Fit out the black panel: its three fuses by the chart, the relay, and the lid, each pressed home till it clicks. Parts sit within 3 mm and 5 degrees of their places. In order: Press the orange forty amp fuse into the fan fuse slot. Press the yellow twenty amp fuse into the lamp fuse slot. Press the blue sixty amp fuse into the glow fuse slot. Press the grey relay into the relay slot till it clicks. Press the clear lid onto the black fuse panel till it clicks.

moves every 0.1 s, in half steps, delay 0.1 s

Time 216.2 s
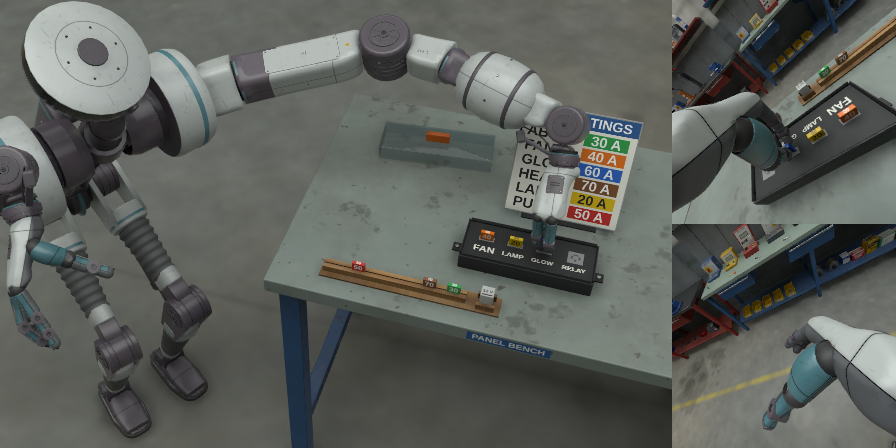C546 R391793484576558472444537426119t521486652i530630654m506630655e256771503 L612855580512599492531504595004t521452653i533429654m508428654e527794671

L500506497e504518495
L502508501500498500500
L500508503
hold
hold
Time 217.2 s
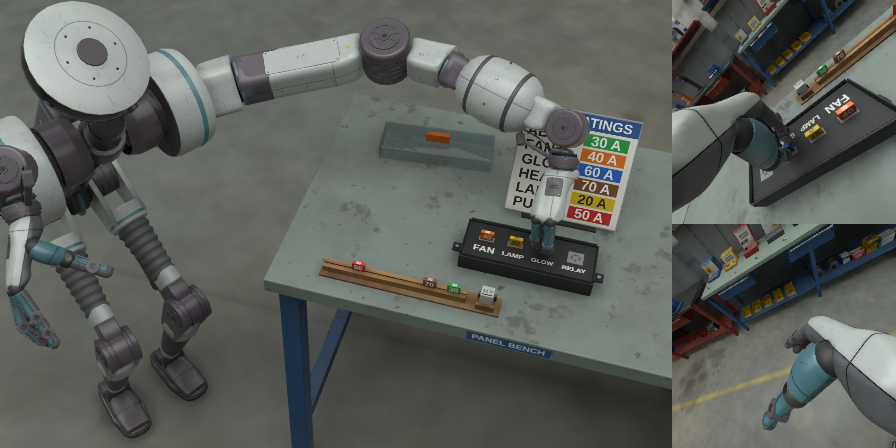C546 R390792485576558472445537426119t521486652i530630654m506630655e256771503 L612857580512599491532505595003t521452653i534429654m508429653e527797671

L504534501t504469486
L504528501
L504528501
L504526501
L503518500
L503508500
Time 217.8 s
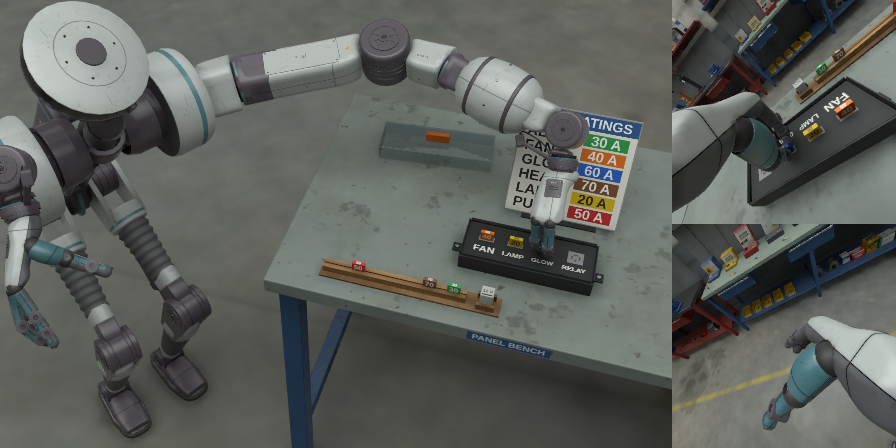C546 R390792485576558472445537426119t521486652i530630654m506630655e256771503 L612858580512599490532505595003t521452653i533429654m508429653e527798671

L502504501
L500500500
hold
L500500500
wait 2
L500502500t502484494i499508497m500507497
Lt500501500i500501500m500501500
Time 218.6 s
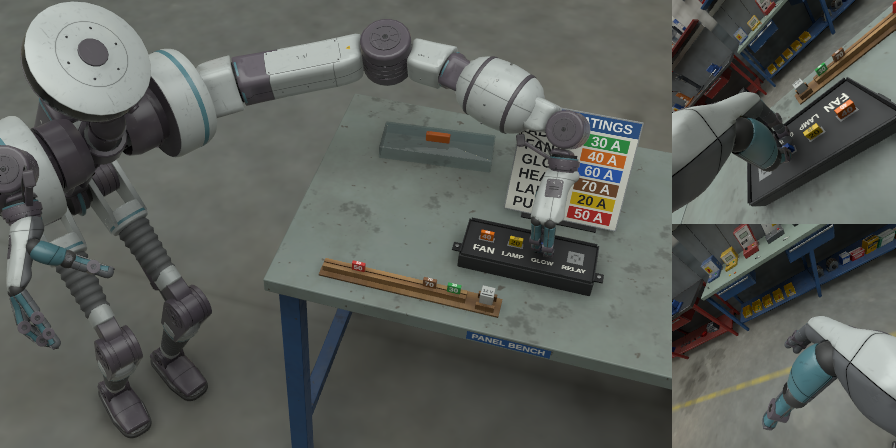C546 R391793484576558472444537426119t521486652i530630654m506630655e256771503 L612858580512599491532505595003t521452653i533429654m508429654e527797671

Li500499500m500499500
hold
Lt500499500i500499500m500499500
L500500500t500500499i500499500m500499500
L500496500t500504500i500495500m500495500
L500488500t500511500i500490500m500490500
L498470496t501514500i500489500m501488500
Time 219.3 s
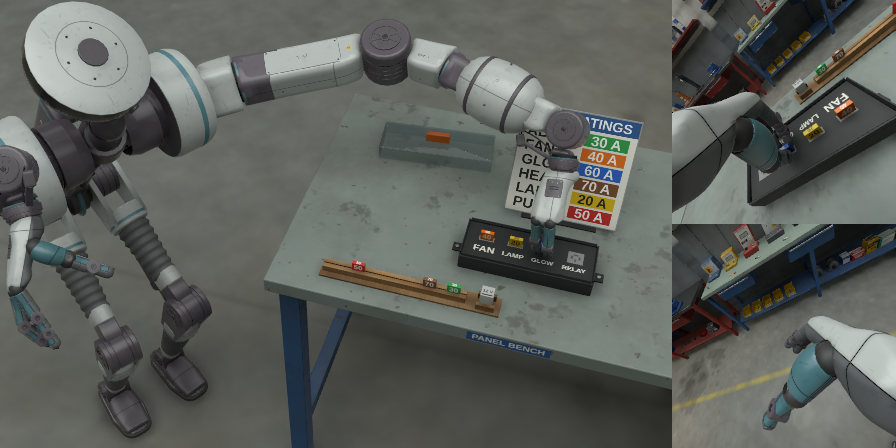C546 R391793484576558472444537426119t521486652i530630654m506630655e256771503 L612857580512599491532504595010t521455653i534425655m508426654e527797671

L491456488501500498500t501513500i500489500m501488501
L470454470501500496500t500511500i500490500m501489501
L448462449498500493500t500511500i500490500m500489500
L435478437496500492500i500494500m500493500
L433490433496498492500m500498500
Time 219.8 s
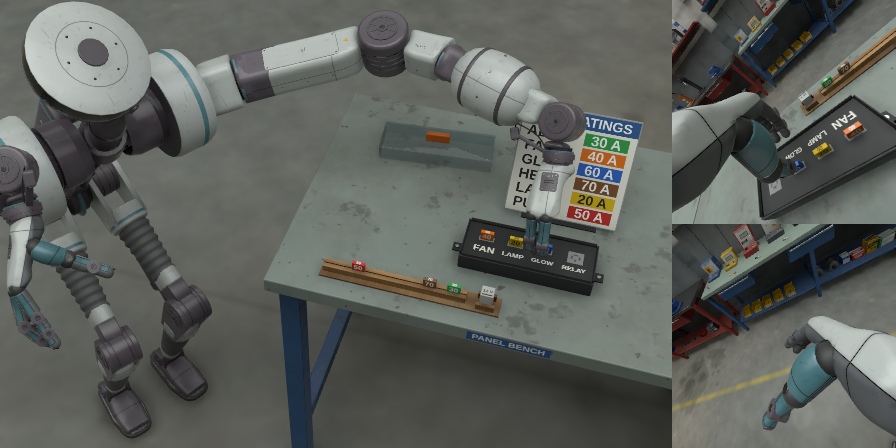C546 R391793484576558472444537426119t521486652i530630654m506630655e256771503 L607848574515599491532504595046t521474653i534408655m509407655e526792674

L431498432496500492500
L431500432494500491500
L430502433494500491500
L433502436495500494500
L450504450
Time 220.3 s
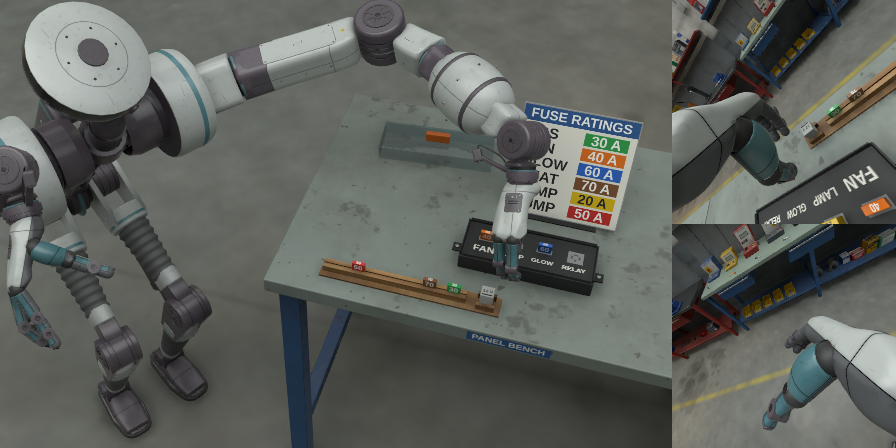C546 R391793484576558472444537426119t521486652i530630654m506630655e256771503 L589847556523597488532504595053t521479653i534406655m509405655e524789679

L468508469498500499500
L486508485
hold
hold
hold
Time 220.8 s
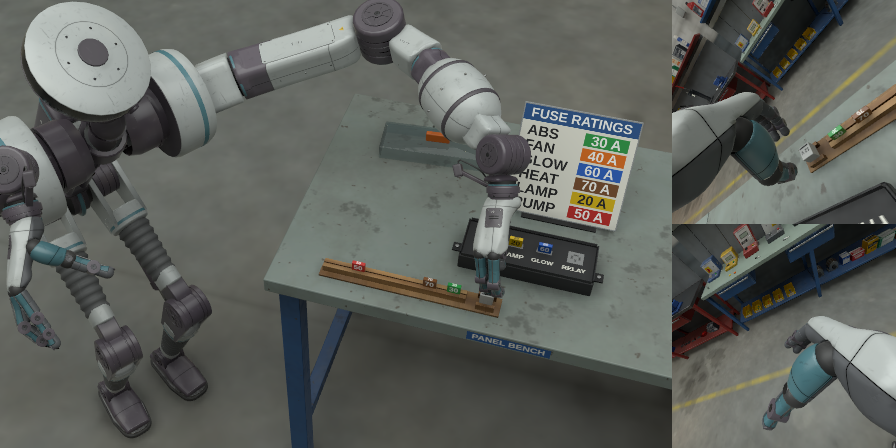C546 R391793484576558472444537426119t521486652i530630654m506630655e256771503 L581848549525596487532505595053t521479653i534406655m509405655e524787677

L493522502t500498500i500502500m500502500
L485544504t500495500i500505500m500505500
L484554505i500505500m500505500
L486548505497500500500t500496500i500505500m500505500
L492538504t500497500i500505500m500505500
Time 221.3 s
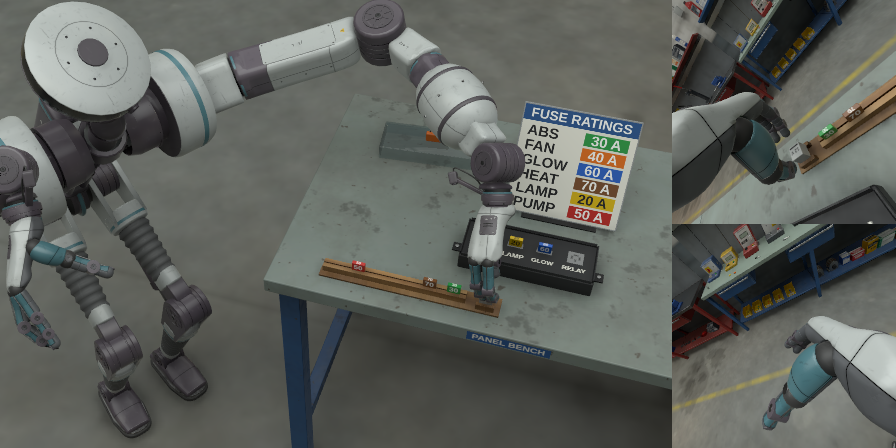C546 R391793484576558472444537426119t521486652i530630654m506630655e256771503 L579855549524596487532505595045t521475653i534410655m509409655e524789678

L496526502t500497500i500505500m500505500
L498510499t500497500i500505500m500505500
L498504499t500497500i500505500m500505500
Lt500497500i500505500m500505500
Lt500497500i500505500m500505500
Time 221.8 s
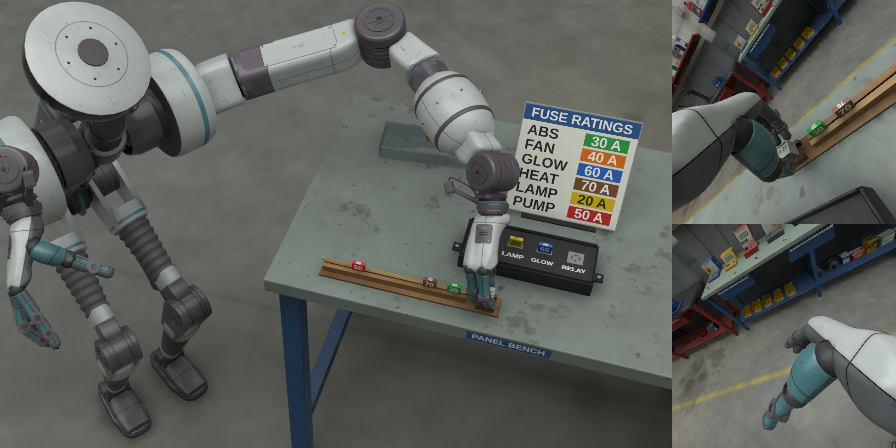C546 R391793484576558472444537426119t521486652i530630654m506630655e256771503 L577861549524596486532506595033t522471653i534417655m509417655e525792680

Lt500496500i500505500m500505500
Lt500496500i500505500m500505500
L500498500t500501500i500501500m500502500
L500490500t500492498i499504498m500504498
L500480500t501483495i499508497m500507496
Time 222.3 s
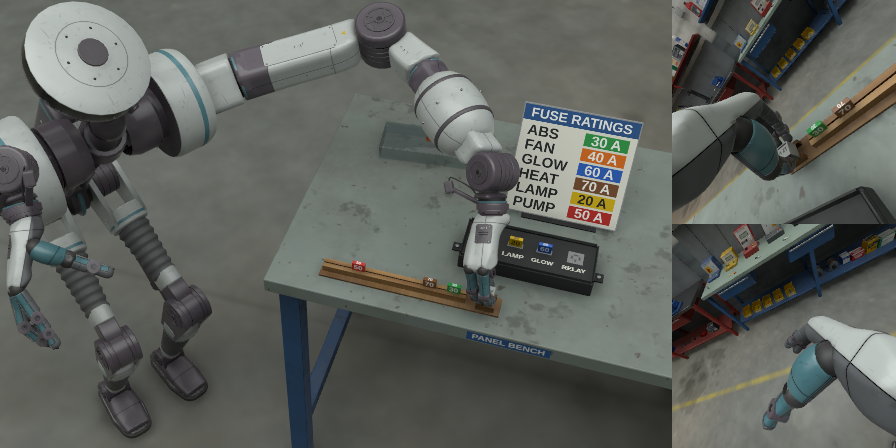C546 R391793484576558472444537426119t521486652i530630654m506630655e256771503 L577861550524596486532506595026t522469653i534423655m509423655e525792680

L502464501t502475493i498511496m499510495
L508450503t502477494
L528438513i498511497m499510496
L554434525
L575456536
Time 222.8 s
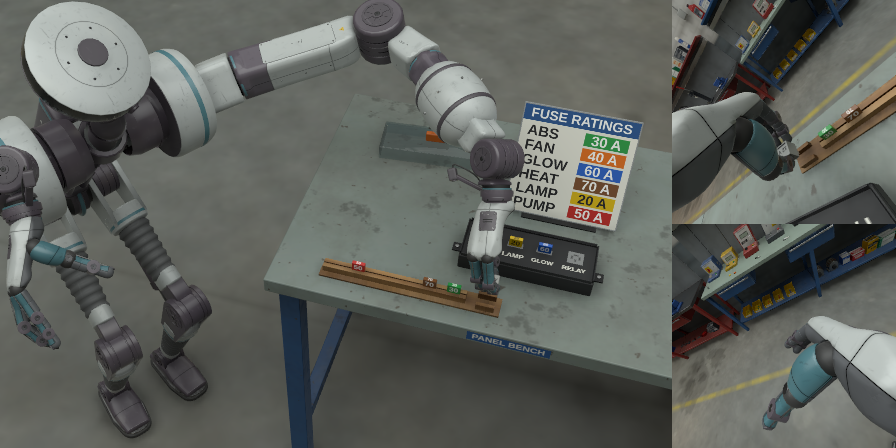C546 R391793484576558472444537426119t521486652i530630654m506630655e256771503 L580851551525596486532506595023t522466653i533424654m509423654e524789680

L590484544
L597500547
L599502548
L596500549
L594502547
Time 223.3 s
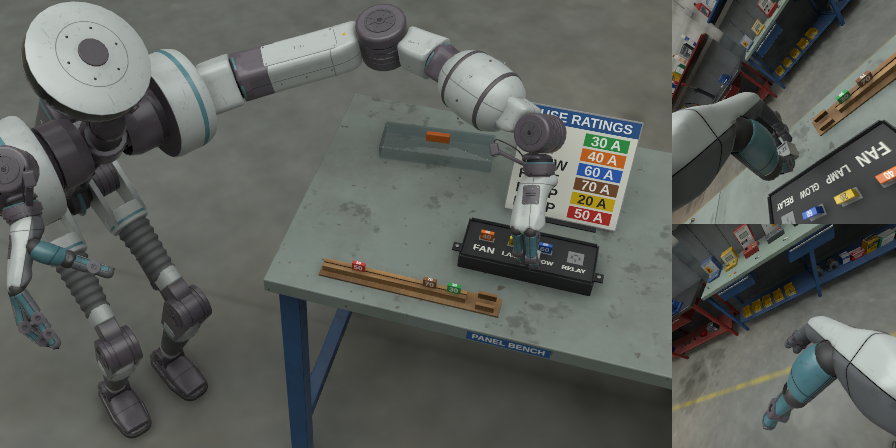C546 R391793484576558472444537426119t521486652i530630654m506630655e256771503 L603845562524596485532506595023t522466653i533424655m509423654e525791675

L596506546
L592512543503498500500
L571522532
L545532520e509536454
L522532511
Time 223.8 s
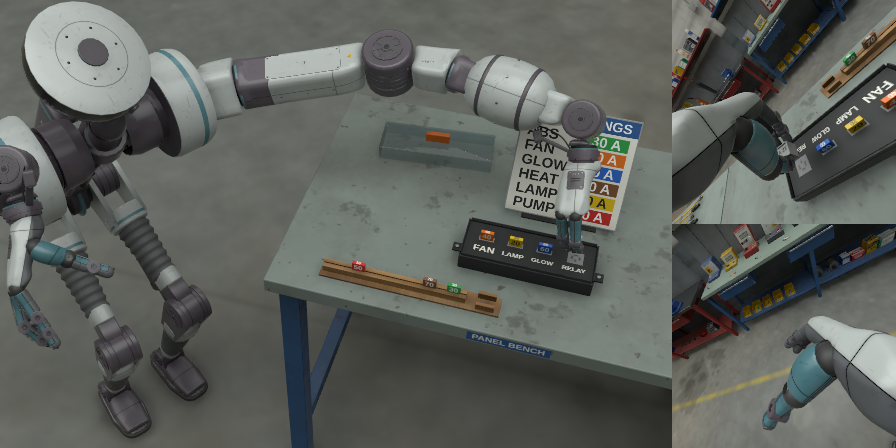C546 R391793484576558472444537426119t521486652i530630654m506630655e256771503 L626847573524596485532507595023t522466653i533424655m509423654e528797658

L508524506
L500512500
hold
hold
hold
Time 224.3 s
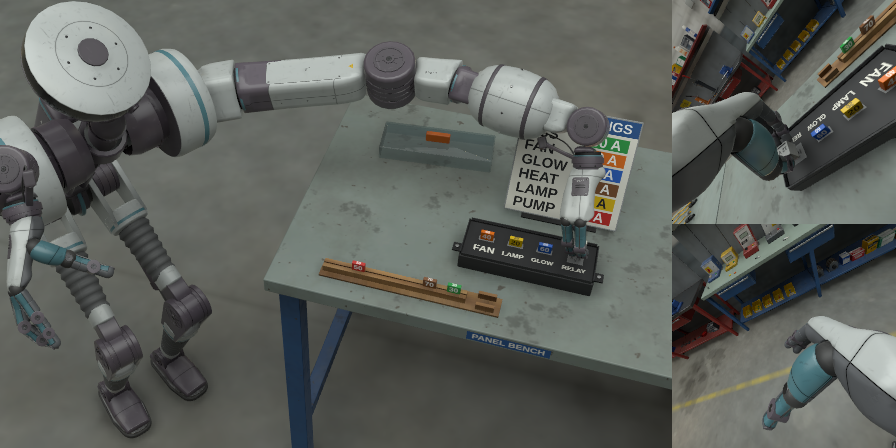C546 R391793484576558472444537426119t521486652i530630654m506630655e256771503 L629852574524596486531506595023t522466653i533424655m509423654e529802655

L498502499504500501500
L495504496508502503500
L496506495506502502500
L499508494
L501508496500496500500
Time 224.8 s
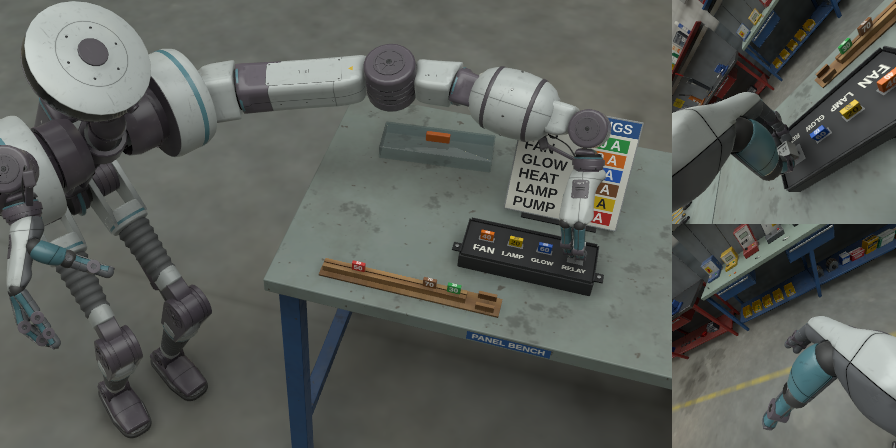C546 R391793484576558472444537426119t521486652i530630654m506630655e256771503 L628853573523597489532503595023t522466653i533424655m509423654e529801653

L500506497500494500500
L500504503500502500500
L501504506500510500500
L500506503500506500500
L500508500500498500500
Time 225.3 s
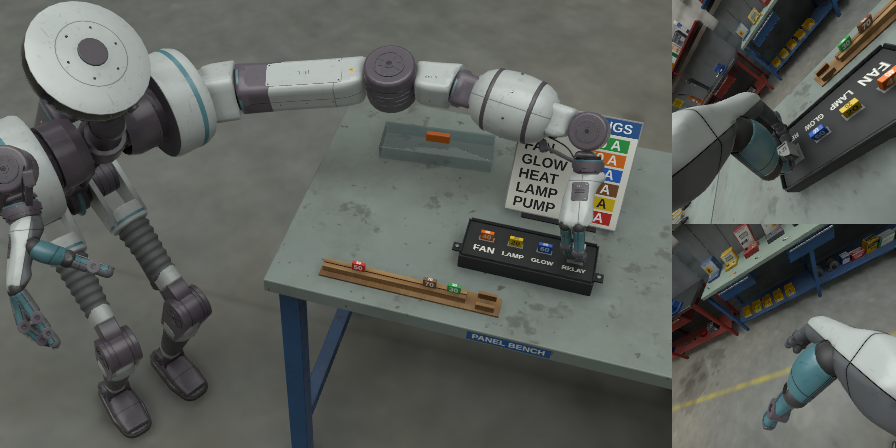C546 R391793484576558472444537426119t521486652i530630654m506630655e256771503 L628854573523597489533503594023t522466653i533424655m509423654e529802652

L500508500
hold
hold
hold
L503518500t503468489i498516494m499514494
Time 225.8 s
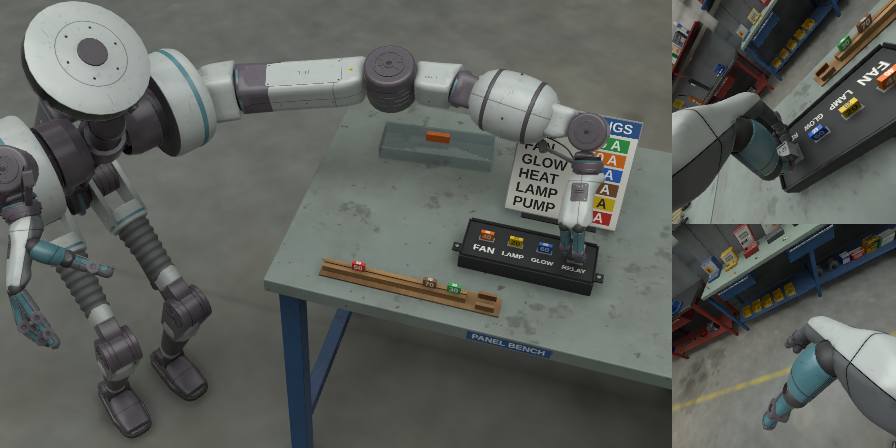C546 R391793484576558472444537426119t521486652i530630654m506630655e256771503 L628855573523597489533503595022t521466653i533424655m509423654e529802652

L504530501t503465487i498518493m499516493
L506536499t504464487i498519493m499517493
L506538499
L508542499
L508542499m499517493
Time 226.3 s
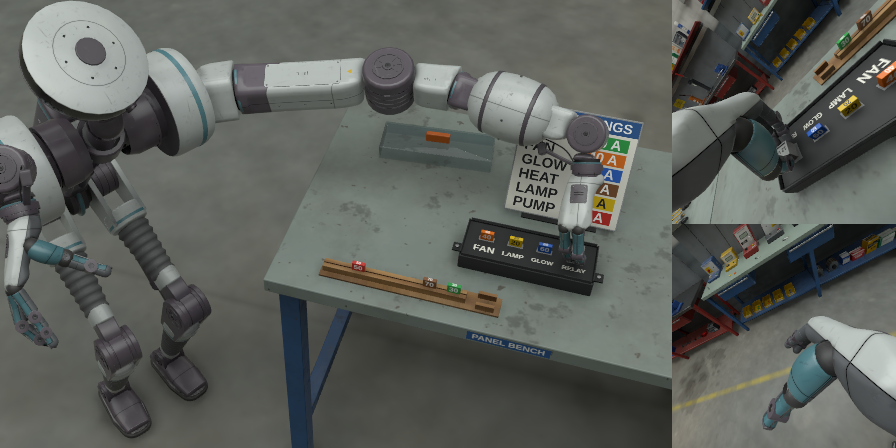C546 R390792485577558472445537426119t521486652i530630654m506630655e256771503 L628856573524596489532503595021t521466653i534424654m509424654e529804652

L507534500502500501500
L507532500
L506522499
L503510500
L502504501
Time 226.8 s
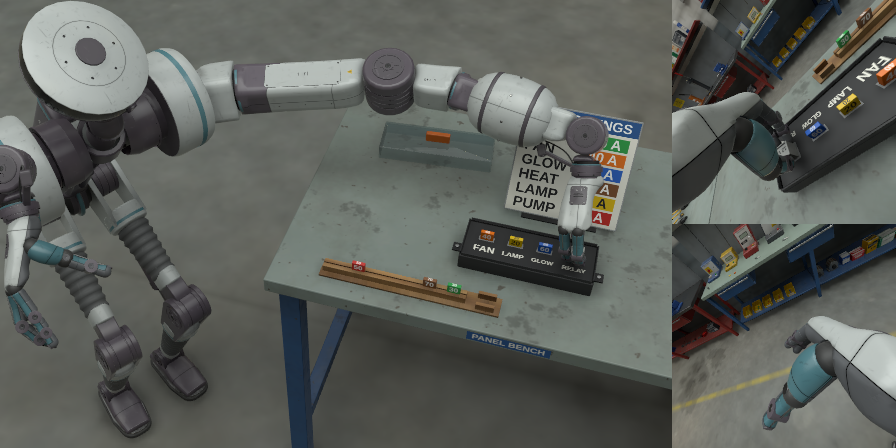C546 R390792485577558472445537426119t521486652i530630654m506630655e256771503 L628857573524596489532503595022t521466653i534425654m509424653e529804652

L500498500
hold
L500498500
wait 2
L500500500t502481495i498509497m499509497
L500502500t499500500i500501500m500501500
Lt500501500i500499500m500499500
hold
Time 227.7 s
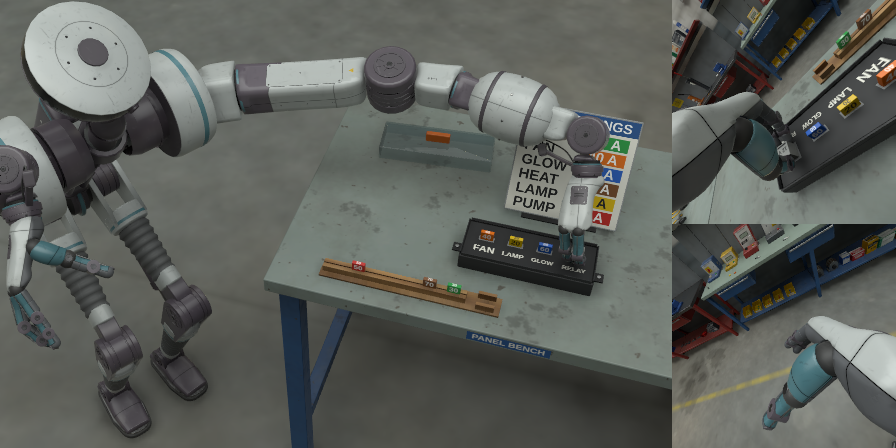C546 R391793484576558472444537426119t521486652i530630654m506630655e256771503 L628857573523597489532503595023t522467653i534424654m509424654e529803653

Lt500500499i500499500m500499500
L500498500i500499500m500499500
L500494500t500504500i500495500m500495500
L500486500t500507500i500488499m500489499
L500470500t500509501i499487500m500488500
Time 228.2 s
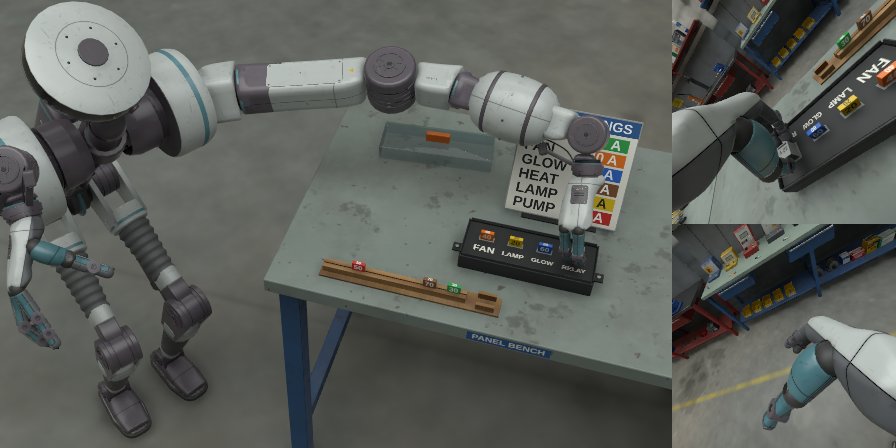C546 R391793484576558472444537426119t521486652i530630654m506630655e256771503 L628856573523597490532502595031t521471653i535420655m509419654e529803653

L500454500t500504500i499492500
L500446500
L496448502t500499500
L473464513t500499500
L448482526500502500500
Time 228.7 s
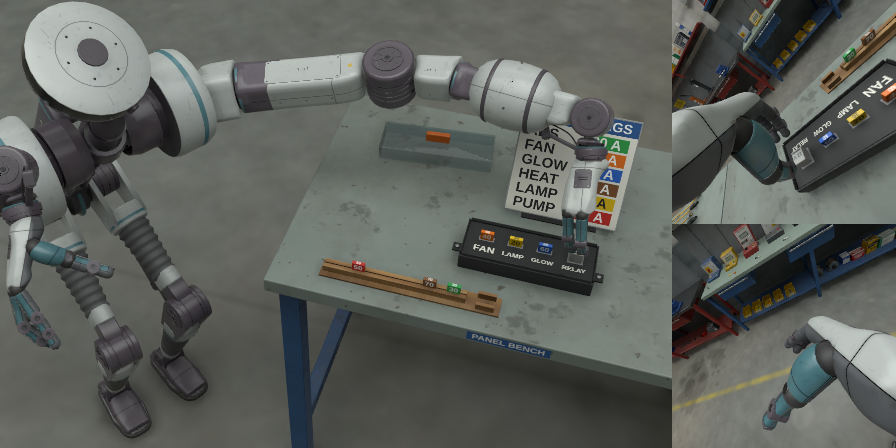C546 R391793484576558472444537426119t521486652i530630654m506630655e256771503 L627844573523597490532502595047t521476653i534409654m509409654e528798652

L424490539499504502500
L408486544498506503500
L400484545499506502500
L400484545499506502500
L400484545498506503500
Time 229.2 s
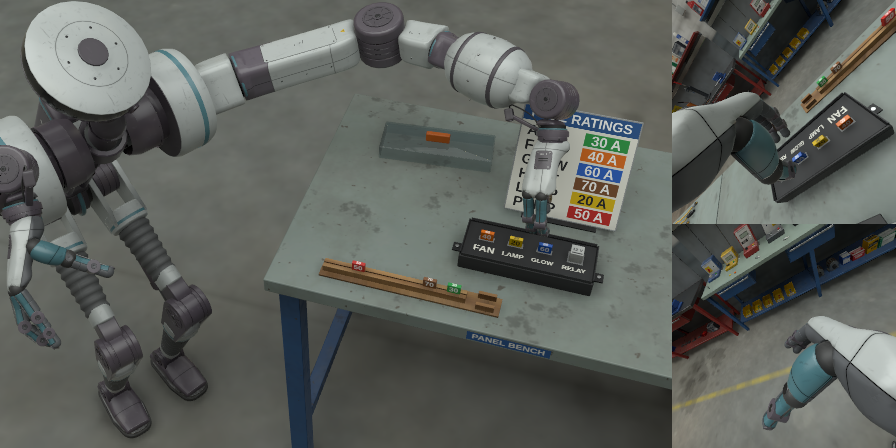C546 R391793484576558472445537426119t521486652i530630654m506630655e256771503 L606840584523597489535502593046t521476653i534409654m509409654e524794684

L401484546499506504500
L401484546499506504500
L401484546499506504500
L401486546499506504500
L401490546499506504500
